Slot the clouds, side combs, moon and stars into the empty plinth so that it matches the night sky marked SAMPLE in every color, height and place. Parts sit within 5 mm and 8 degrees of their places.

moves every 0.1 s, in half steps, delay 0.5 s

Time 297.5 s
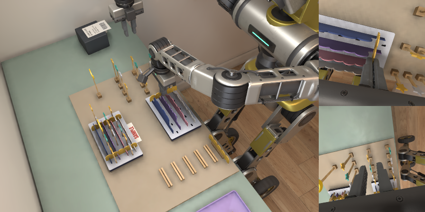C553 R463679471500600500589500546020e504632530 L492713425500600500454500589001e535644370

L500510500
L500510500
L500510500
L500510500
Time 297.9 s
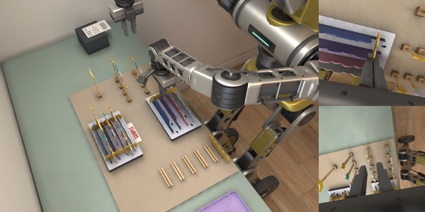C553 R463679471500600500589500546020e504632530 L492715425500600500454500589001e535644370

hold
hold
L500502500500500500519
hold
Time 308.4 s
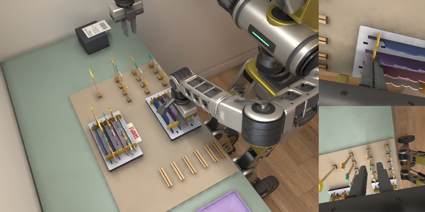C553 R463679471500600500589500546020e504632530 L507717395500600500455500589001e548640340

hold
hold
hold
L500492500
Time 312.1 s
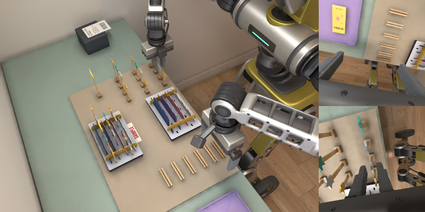C553 R488712457500600500589500546020e499639526 L528678345500600500455500589110e593629313

hold
R500500500500498500480
hold
hold
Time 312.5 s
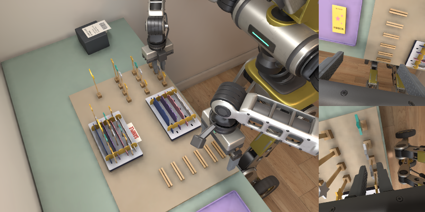C553 R488716457500600500589500546020e498643526 L528678345500600500455500589110e593629313

hold
R500498500
R500486500
R498470499
R493450493
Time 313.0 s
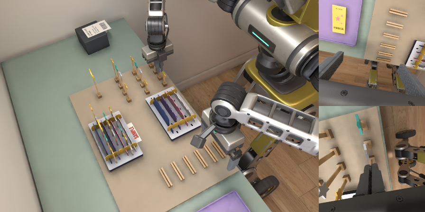C553 R488716457500600500588500547003e498643526 L528678345500600500455500589110e593629313

R485436483
R496442459
R513458435500502500500
R534472415e462456418
R546482406e464456405
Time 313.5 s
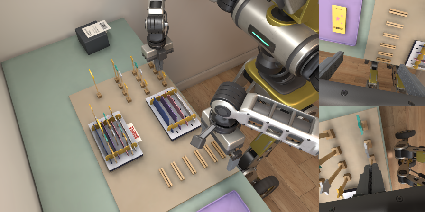C553 R488713457500600500588500547003e499642527 L528678345500600500455500589110e593629313

R552486405e469466397 L500502500
R552488405e476472397
R552488405e485474390
R553488403e492476390
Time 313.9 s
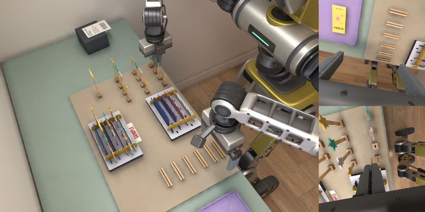C553 R488701448500600500588500547003e495636520 L528678345500600500455500589110e593629313

R553488403
R552492405
R546512413
R540532423
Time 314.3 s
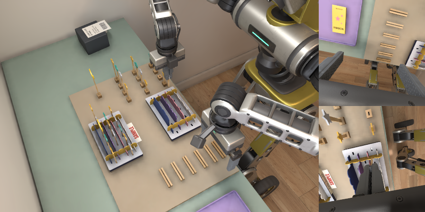C553 R498697428500600500589500546003e488628498 L528678345500600500455500589110e593629313

R526552445
R514560467
R506552487e502520475
R502534497
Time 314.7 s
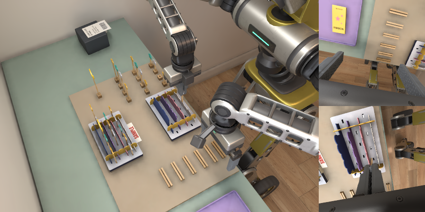C553 R510695407500600500589500546003e488624474 L528678345500600500455500589110e593629313

R500514500
hold
hold
R499504502
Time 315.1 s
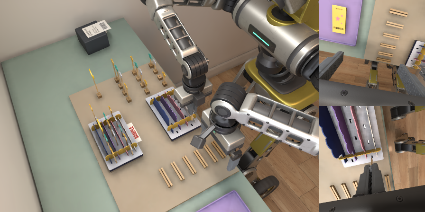C553 R516705395500600500589500546003e489629458 L528678345500600500455500589110e593629313

R498508503
R498510503
R499508502
R503504502
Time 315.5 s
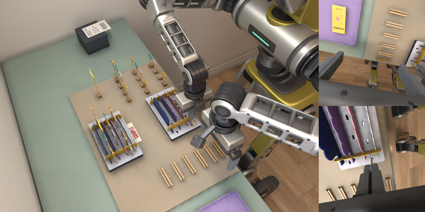C553 R517709394500600500589500546003e489630457 L528678345500600500455500589110e593629313

R505504503
R498504499
R492502495
R495502497
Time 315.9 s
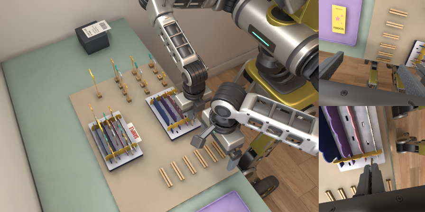C553 R516710395500600500589500546003e489631457 L528678345500600500455500589110e593629313

R500502500
hold
hold
R500500500
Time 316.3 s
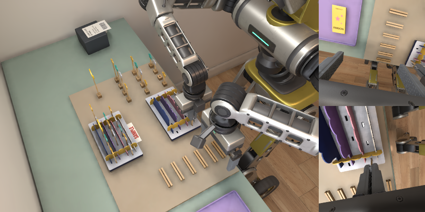C553 R516711395500600500589500546003e489631457 L528678345500600500455500589110e593629313

hold
hold
R500504500
R500510500
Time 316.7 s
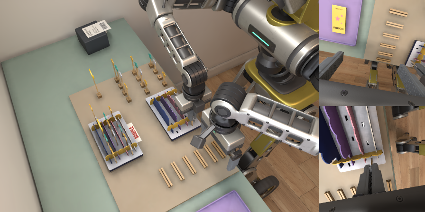C553 R516712395500600500589500546003e489632457 L528678345500600500455500589110e593629313

R500510500
R500506500
R500504500
R500502500500500500510
R500502500500500500505
R500500500
R500490500
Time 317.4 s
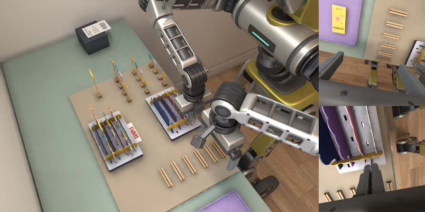C553 R516713395500600500589500546003e489632457 L528678345500600500455500589110e593629313

R500478500
R500470500
R500466500
R497462505
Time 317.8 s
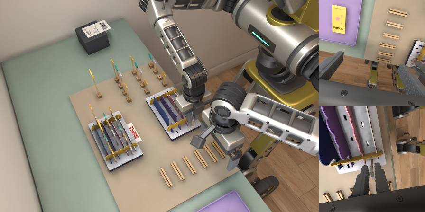C553 R516713394500600500589500546006e489633456 L528678345500600500455500589110e593629313

R489458514500500500514
R469462533
R450470551
R438482567
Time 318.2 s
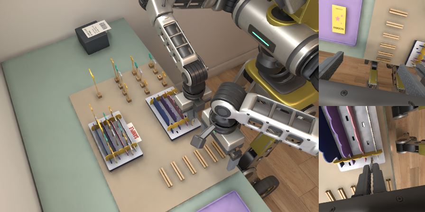C553 R516709394500600499589500546006e489631457 L528678345500600500455500589110e593629313

R432492575e491500592
R430500576e496504590
R430500576e500510585
R430500576e503514583
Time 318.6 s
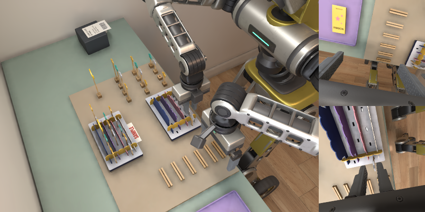C553 R513701398500600499589501546020e488627464 L528678345500600500455500589110e593629313

R430502576e508516579
R431506574502502501500e512520574
R436510570e513518561
R450524556
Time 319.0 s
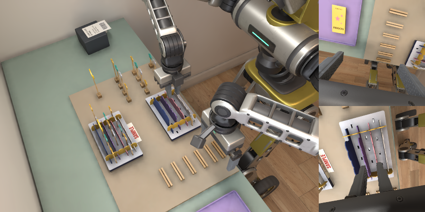C553 R499699413500600499589500546020e486627483 L528678345500600500455500589110e593629313

R464534537
R481534519
R494526506
R500514500
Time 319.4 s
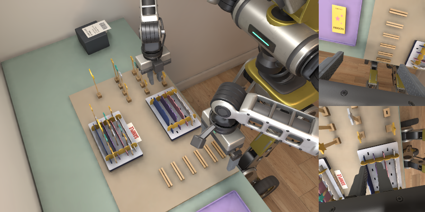C553 R484699430500600499589500546020e488631501 L528678345500600500455500589110e593629313

hold
hold
hold
R499514502
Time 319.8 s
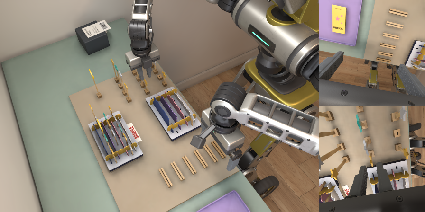C553 R475705438500600500589500546020e489635508 L528678345500600500455500589110e593629313

R499530502500498500500
R499534502
R499528502
R500518500
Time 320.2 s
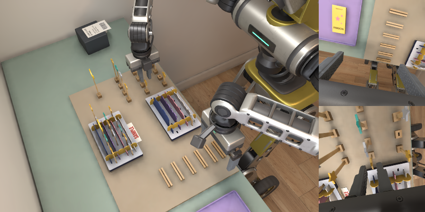C553 R475707438500600500589500546020e489636508 L528678345500600500455500589110e593629313

hold
hold
R500500500500500500480
hold
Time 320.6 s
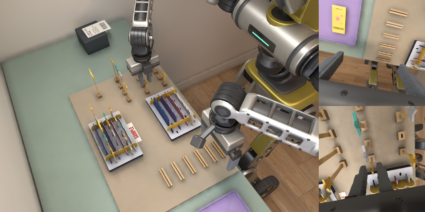C553 R475713439500600500589500546020e488638507 L528678345500600500455500589110e593629313

hold
hold
R500498500
R500486500
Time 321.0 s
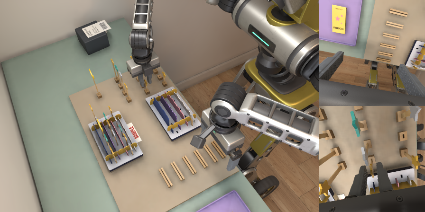C553 R475714439500600500589500546020e488639507 L528678345500600500455500589110e593629313

R501468498
R512448489
R526434474
R542430458e501456469
R556432446
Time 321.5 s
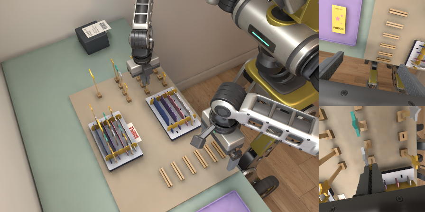C553 R475714439500600500589500546003e488639507 L528678345500600500455500589110e593629313

R567448436
R574468429
R578486424
R578500424
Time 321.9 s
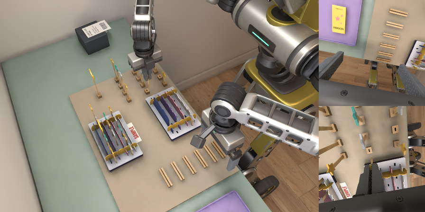C553 R479702435500600500589500546003e489635506 L528678345500600500455500589110e593629313

R574520429e500490412
R565540437e502500416
R545556456e500514433
R526564474
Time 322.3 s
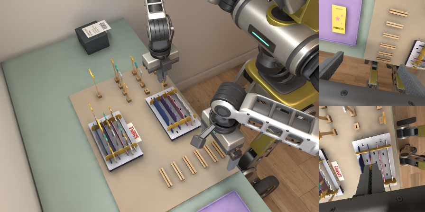C553 R494692421499600500589500546003e488626494 L528678345500600500455500589110e593629313

R512552489
R505534496
hold
R499504502
